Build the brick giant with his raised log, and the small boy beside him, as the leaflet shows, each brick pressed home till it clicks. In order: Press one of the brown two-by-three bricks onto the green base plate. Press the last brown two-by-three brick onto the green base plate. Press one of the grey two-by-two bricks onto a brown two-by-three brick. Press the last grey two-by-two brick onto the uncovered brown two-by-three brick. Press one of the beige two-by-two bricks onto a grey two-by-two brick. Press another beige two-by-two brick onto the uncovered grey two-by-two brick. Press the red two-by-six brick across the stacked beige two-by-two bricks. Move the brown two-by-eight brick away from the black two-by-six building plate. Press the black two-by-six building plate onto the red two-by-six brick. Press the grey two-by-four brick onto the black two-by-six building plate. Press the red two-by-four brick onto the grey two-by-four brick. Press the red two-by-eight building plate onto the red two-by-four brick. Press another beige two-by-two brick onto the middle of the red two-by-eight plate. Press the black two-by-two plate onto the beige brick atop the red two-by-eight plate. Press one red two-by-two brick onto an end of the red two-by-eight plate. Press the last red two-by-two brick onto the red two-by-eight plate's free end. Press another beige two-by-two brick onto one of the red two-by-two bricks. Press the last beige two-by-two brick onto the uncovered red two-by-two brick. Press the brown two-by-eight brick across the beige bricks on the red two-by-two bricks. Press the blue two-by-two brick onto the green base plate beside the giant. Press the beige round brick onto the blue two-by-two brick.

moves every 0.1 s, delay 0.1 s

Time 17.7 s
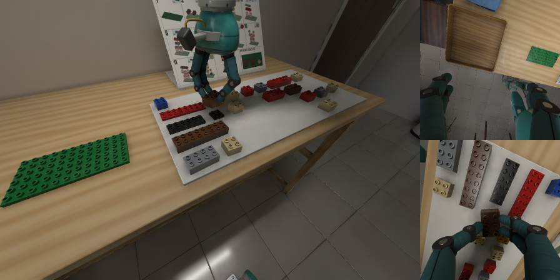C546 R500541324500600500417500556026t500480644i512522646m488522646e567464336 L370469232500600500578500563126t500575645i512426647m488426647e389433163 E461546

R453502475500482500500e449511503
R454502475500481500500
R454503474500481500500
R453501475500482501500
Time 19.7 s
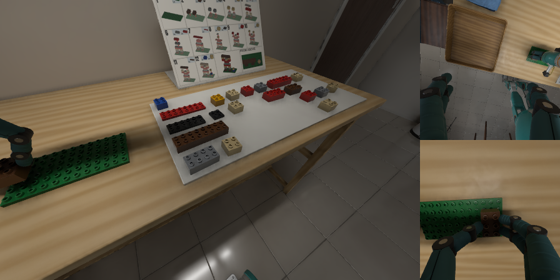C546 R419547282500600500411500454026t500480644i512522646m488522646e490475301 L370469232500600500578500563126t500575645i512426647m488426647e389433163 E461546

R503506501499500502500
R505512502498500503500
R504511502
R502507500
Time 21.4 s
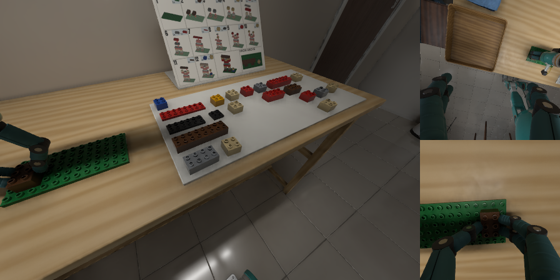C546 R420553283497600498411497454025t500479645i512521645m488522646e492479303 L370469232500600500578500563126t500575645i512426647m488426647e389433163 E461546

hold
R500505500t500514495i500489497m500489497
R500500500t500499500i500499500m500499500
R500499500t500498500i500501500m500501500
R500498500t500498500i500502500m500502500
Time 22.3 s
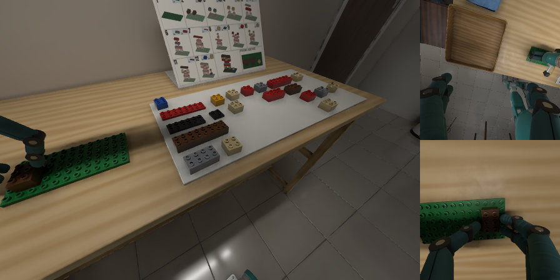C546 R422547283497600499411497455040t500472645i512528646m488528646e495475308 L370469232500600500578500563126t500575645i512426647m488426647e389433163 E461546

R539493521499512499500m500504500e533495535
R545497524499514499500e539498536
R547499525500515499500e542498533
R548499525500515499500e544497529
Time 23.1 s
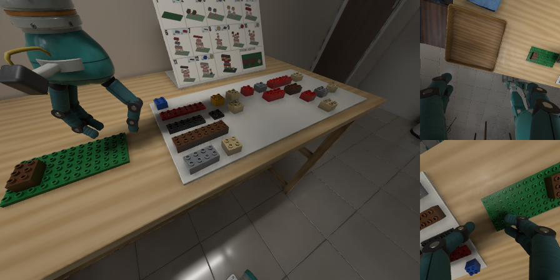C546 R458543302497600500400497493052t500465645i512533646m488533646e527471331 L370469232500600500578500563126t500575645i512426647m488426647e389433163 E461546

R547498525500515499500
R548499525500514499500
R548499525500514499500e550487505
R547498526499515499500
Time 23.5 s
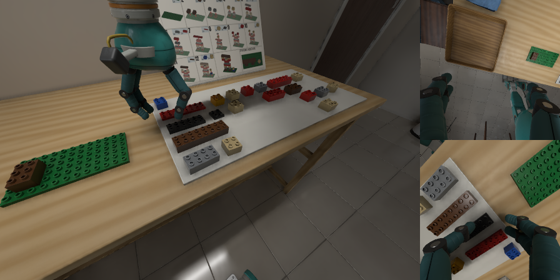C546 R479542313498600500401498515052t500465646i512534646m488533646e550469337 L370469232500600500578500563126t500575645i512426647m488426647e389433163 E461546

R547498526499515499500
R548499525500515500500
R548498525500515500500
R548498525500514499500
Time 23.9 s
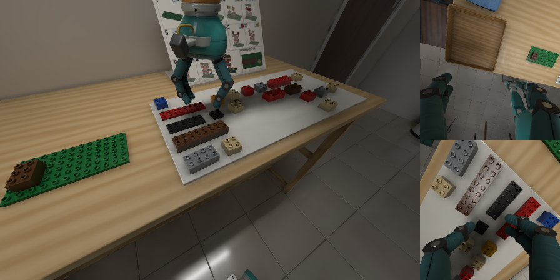C546 R501541324498600500407498537052t500465646i512534646m488533646e572462336 L370469232500600500578500563126t500575645i512426647m488426647e389433163 E461546

R547498526500514499500
R547498526500515499500
R548498526500515500500
R548498525500515500500
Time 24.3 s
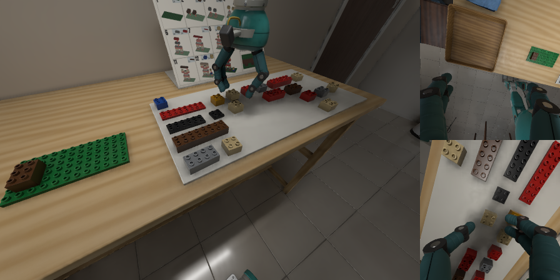C546 R524540337499600500420499559052t500465646i512534646m488533646e595453327 L370469232500600500578500563126t500575645i512426647m488426647e389433163 E461546

R548498525499515499500
R548498526499515499500
R548498526500515500500
R548498525501514500500
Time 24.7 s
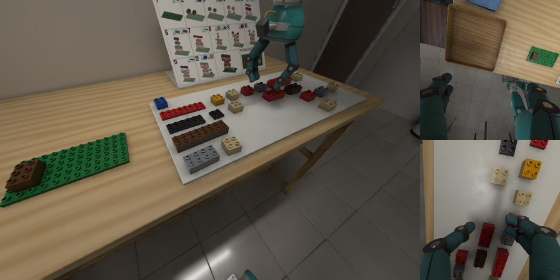C546 R545539348499600500435500576052t500465646i512534646m488533646e605445319 L370469232500600500578500563126t500575645i512426647m488426647e389433163 E461546

R548498525500514499500
R547499524500514499500
R540502521500511500500
R532506517500506500500
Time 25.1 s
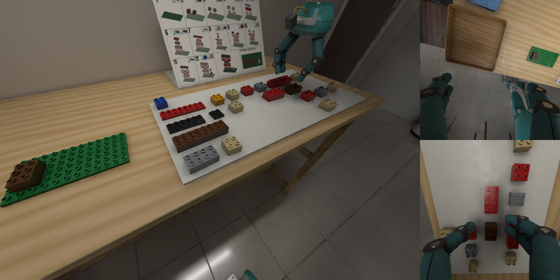C546 R563538357500600500451500587052t500465646i512534646m488533646e609441314 L370469232500600500578500563126t500575645i512426647m488426647e389433163 E461546

R519510510
R508512504500501499500
R501508501
R500503500
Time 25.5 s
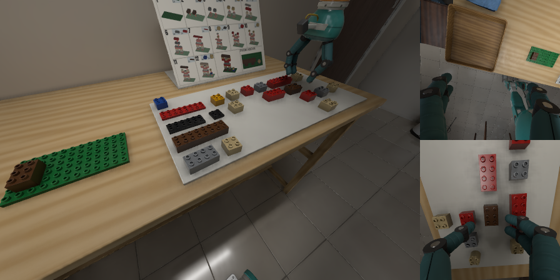C546 R573543362500600499456501590052t500465646i512534646m488533646e609442314 L370469232500600500578500563126t500575645i512426647m488426647e389433163 E461546

hold
hold
hold
R498508501501499500500t500505500i500496501m500496501
R497516502
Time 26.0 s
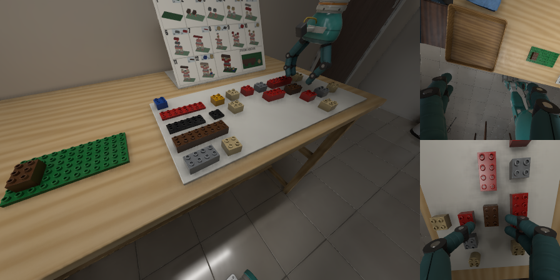C546 R573543362500600500456500590052t500465646i512534646m488533646e609443315 L370469232500600500578500563126t500575645i512426647m488426647e389433163 E461546

R498518501t500505500i500495500m500495500
R499515500t500506500i500495500m500494500
R500510500t500506500i500495500m500494500
R500505500t500506500i500495500m500494500
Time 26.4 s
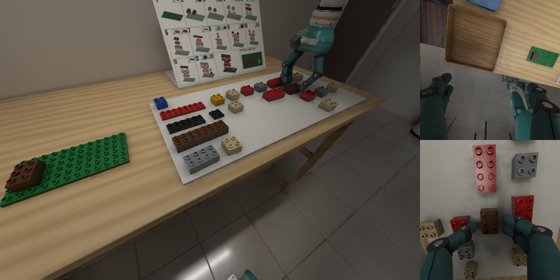C546 R572550363500600500456500590041t500471646i512529647m488528647e608446317 L370469232500600500578500563126t500575645i512426647m488426647e389433163 E461546

Rt500506500i500495500m500494500
Rt500506500i500495500m500494500
Rt500501500i500495500m500499500
Rt500506498i500496499m500495498
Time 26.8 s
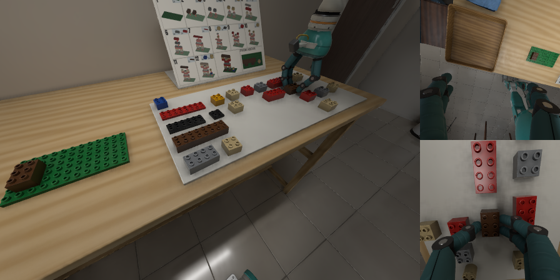C546 R572551363500600500456500590029t500477646i512523647m488523647e608446317 L370469232500600500578500563126t500575645i512426647m488426647e389433163 E461546

Rt500517493i500489496m500487495
Rt500527488i500481493m500479492
R500499500t500529485i500479491m500477491
R500491500t500528486i500479492
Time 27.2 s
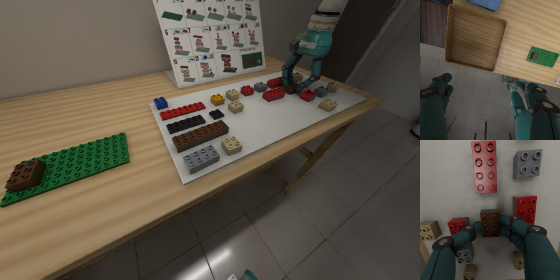C546 R572551363500600500456500590026t500479645i512522646m488522646e608446317 L370469232500600500578500563126t500575645i512426647m488426647e389433163 E461546

R499481499500499500500
R492473496500495500500t500527487
R482471491500490500500
R469482484500487500500
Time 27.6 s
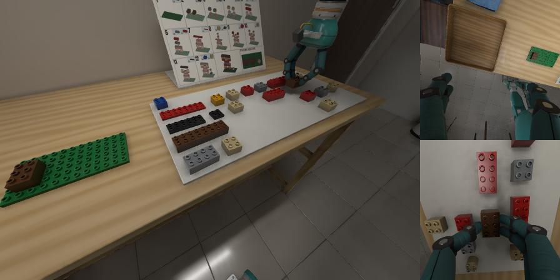C546 R569542362500600501451499587025t500480645i512522646m488522646e609441314 L370469232500600500578500563126t500575645i512426647m488426647e389433163 E461546

R457494478500485500500
R451501475499484500500e488508513
R451502474499484500500
R451501474500485500500
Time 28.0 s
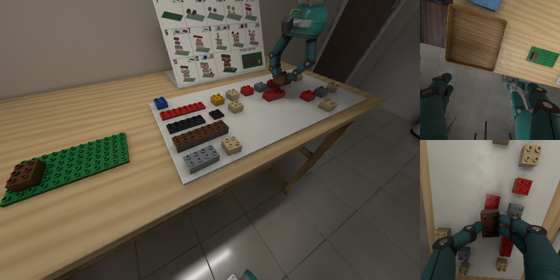C546 R551539352500600500432500574025t500480645i512522646m488522646e605444319 L370469232500600500578500563126t500575645i512426647m488426647e389433163 E461546

R453502474500485500500
R452501474500484500500
R452501474499484500500
R451501474499484500500
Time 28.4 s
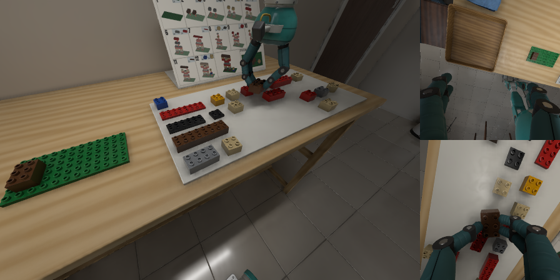C546 R530540340500600500417500555025t500480645i512522646m488522646e594452327 L370469232500600500578500563126t500575645i512426647m488426647e389433163 E461546

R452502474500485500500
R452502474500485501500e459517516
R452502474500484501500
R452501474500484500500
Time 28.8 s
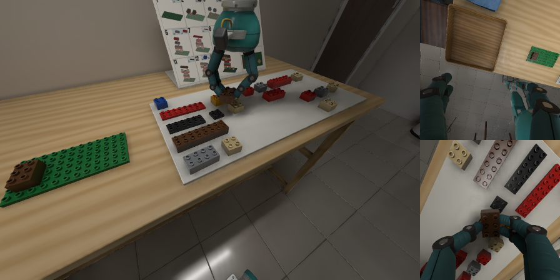C546 R509541329500600500406500534025t500480645i512522646m488522646e577461334 L370469232500600500578500563126t500575645i512426647m488426647e389433163 E461546

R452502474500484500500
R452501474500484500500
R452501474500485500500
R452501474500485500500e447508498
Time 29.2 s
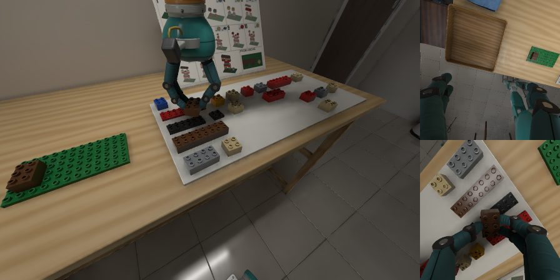C546 R490542319500600500401500513025t500480645i512522646m488522646e560466337 L370470232500600500578500563126t500575645i512426647m488426647e389433163 E461546

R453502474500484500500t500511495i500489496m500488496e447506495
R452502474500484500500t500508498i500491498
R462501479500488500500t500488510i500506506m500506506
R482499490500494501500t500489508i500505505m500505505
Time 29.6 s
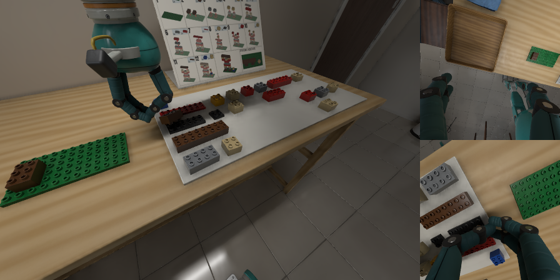C546 R469542308501600499401501489000t500501637i512505641m488505641e536470335 L370469232500600500578500563126t500575645i512426647m488426647e389433163 E461546

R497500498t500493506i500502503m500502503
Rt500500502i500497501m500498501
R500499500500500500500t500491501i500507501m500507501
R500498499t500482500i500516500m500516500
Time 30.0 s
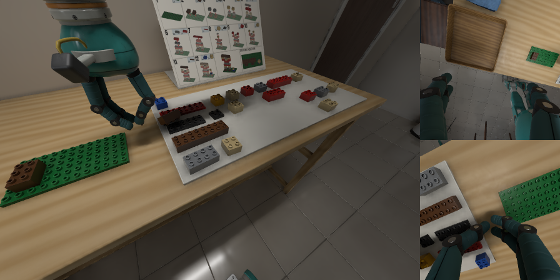C546 R464542305500600499401500484000t500492645i512509646m488508646e532470333 L370469232500600500578500563126t500575645i512426647m488426647e389433163 E461546

R500496498t500475500i500523500m500523500
R500494499t500481500i500519500m500520500
R500492500
R500490500
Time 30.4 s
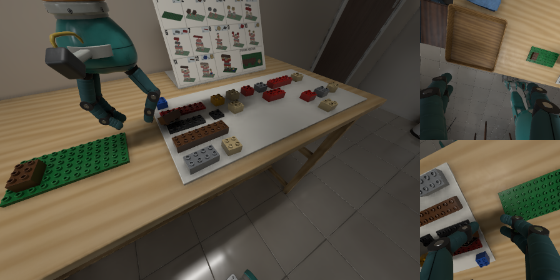C546 R464540305500600500401500484046t500467646i512530647m488531647e532469333 L370469232500600500578500563126t500575645i512426647m488426647e389433163 E461546

R500489500
R500489500
R500490500
R500490500
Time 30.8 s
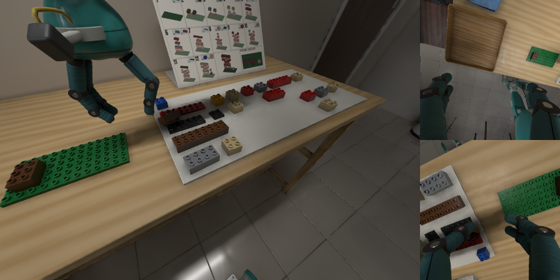C546 R464536305500600500401500484052t500465646i512533647m488534647e532467334 L370469232500600500578500563126t500575645i512426647m488426647e389433163 E461546

R500490500
R500491500
R500493500
R500495500
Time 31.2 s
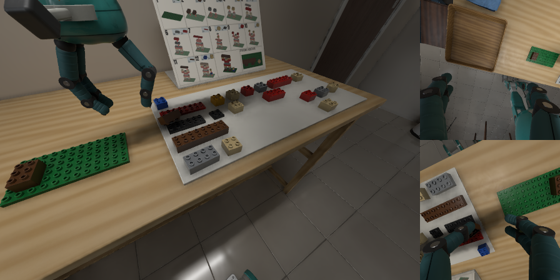C546 R464531305500600500401500484052t500465646i512534647m488534647e532465334 L370469232500600500578500563126t500575645i512426647m488426647e389433163 E461546

R500497500
hold
hold
hold
R503501502505495503500t500494500i500506500m500505500
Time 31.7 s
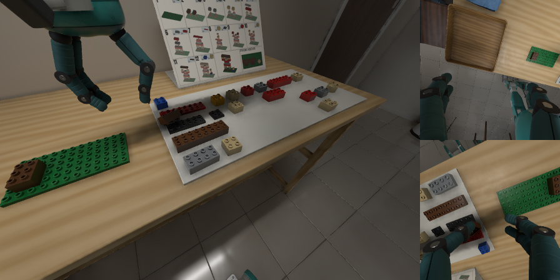C546 R464530305500600500401500484052t500465646i512534647m488534647e532464334 L370469232500600500578500563126t500575645i512426647m488426647e389433163 E461546

R506502505510489506500t500492500i500508500m500508500
R508503508511487508500
R511504510511487508500i500504500
R513505513512487508500
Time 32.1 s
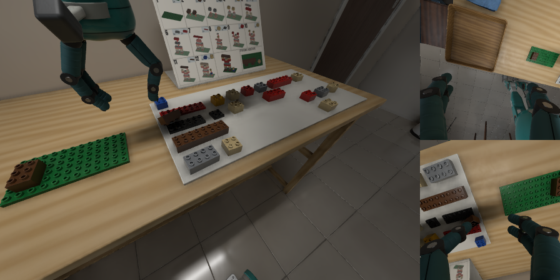C546 R466531307492599511404495471065t500458646i512540647m488540647e536464335 L370469232500600500578500563126t500575645i512426647m488426647e389433163 E461546

R514505515512487507500
R514505514511488507500
R514507514511488508500
R514510514512487508500
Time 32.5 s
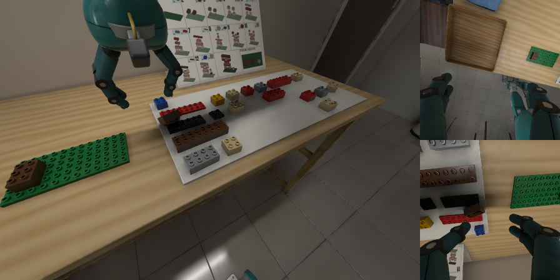C546 R473533314475593526414491450068t500457646i512541647m488542647e551464337 L370469232500600500578500563126t500575645i512426647m488426647e389433163 E461546

R512513512512487507500
R508514508511488507500
R505513504511488508500
R503510501510489507500
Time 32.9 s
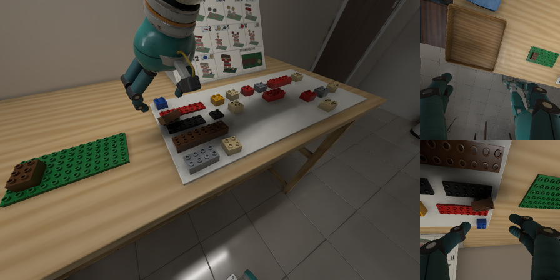C546 R477538319459584535426492433068t500457646i512541647m488542647e561468337 L370469232500600500578500563126t500575645i512426647m488426647e389433163 E461546

R501507500508491505500
R500504500504495503500
hold
hold
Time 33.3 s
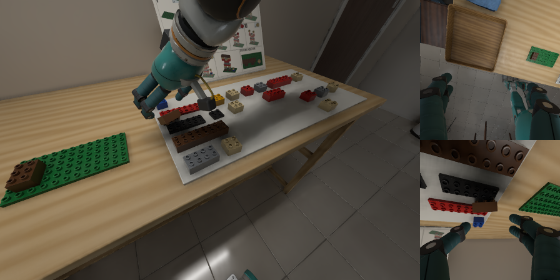C546 R477541319450578538435494425068t500457646i512541647m488542647e564471336 L370469232500600500578500563126t500575645i512426647m488426647e389433163 E461546

R504510501501501500500e499503500
R506519502501501499500e500509499
R504520502e500512498
R501516501e500510498
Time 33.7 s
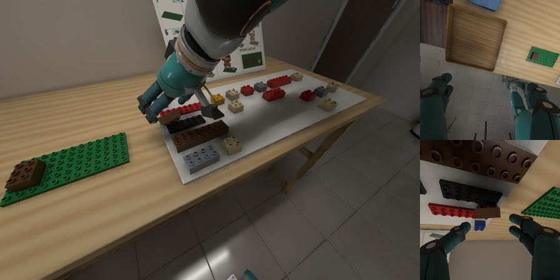C546 R478546319450578539434495425068t500457646i512541647m488542647e564473336 L370469232500600500578500563126t500575645i512426647m488426647e389433163 E461546

R500512500e499508498
R500507500e499505499
R500503500e499502500
hold
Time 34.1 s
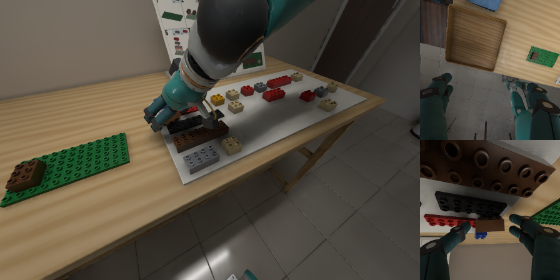C546 R478550319450578539434495425068t500457646i512541647m488542647e564476335 L370469232500600500578500563126t500575645i512426647m488426647e389433163 E461546

hold
hold
Rt500504500i500496500m500496500
Rt500505500i500495500m500495500 L500500500
Rt500505500m500495500
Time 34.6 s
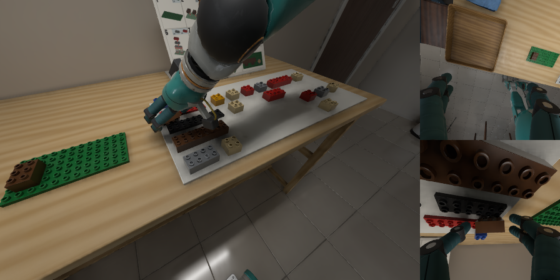C546 R478550319450578539434495425066t500458646i512541647m488541647e564476335 L370469232500600500578500563126t500575645i512426647m488426647e389433163 E461546

Rt500505500i500495500m500495500
Rt500505500i500495500m500495500
Rt500505500i500495500m500495500
Rt500505500i500495500m500495500
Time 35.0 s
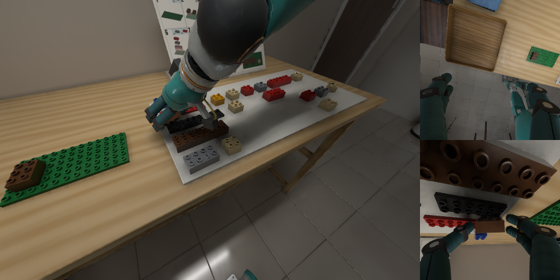C546 R478550319450578539434495425054t500464646i512535647m488535647e564476335 L370469232500600500578500563126t500575645i512426647m488426647e389433163 E461546

Rt500505500i500494500m500495500
Rt500505500i500494500m500495500
Rt500501500i500499500m500499500
Rt500512497i500492498m500492498
Rt500523492i500483495m500483495
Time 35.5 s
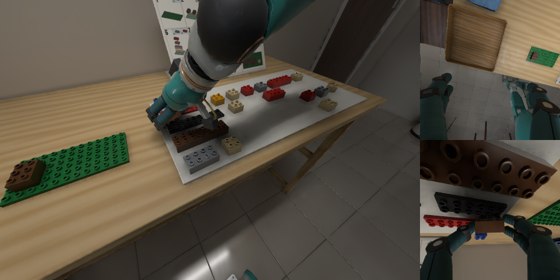C546 R478550319450578539434495425045t500468646i512530647m488530647e564476335 L370469232500600500578500563126t500575645i512426647m488426647e389433163 E461546

Rt500530488i500477492m500477493
hold
Rt500529489i500476493m500476493
hold
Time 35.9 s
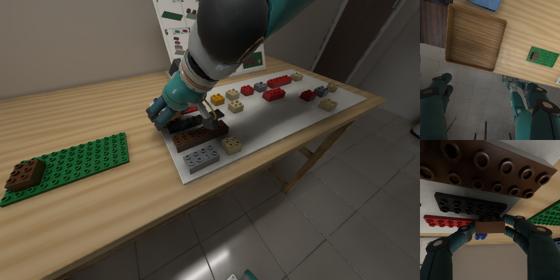C546 R478550319450578539434495425041t500471645i512529646m488529646e564476335 L370469232500600500578500563126t500575645i512426647m488426647e389433163 E461546

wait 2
R500497500
R500492500
R500486501497501498500
R500481501493502495500
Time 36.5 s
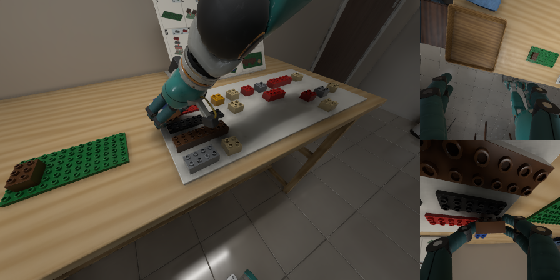C546 R478548319450578539434495425041t500471645i512529646m488529646e564475336 L370469232500600500578500563126t500575645i512426647m488426647e389433163 E461546

R503476501489502491500
R509474501487502489500
R517481501485502488500
R524489502485502488500
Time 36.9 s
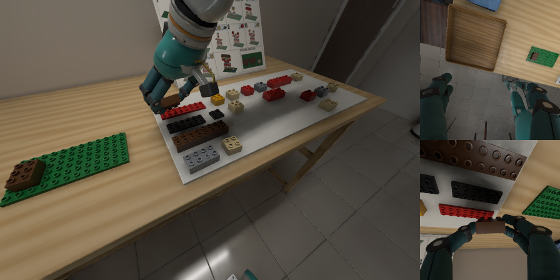C546 R482538320463589526431492428041t500471645i512529646m488529646e566459337 L370469232500600500578500563126t500575645i512426647m488426647e389433163 E461546

R527495503485503488500
R529499502485503488500
R529500502485502488500
R529500502485502488500
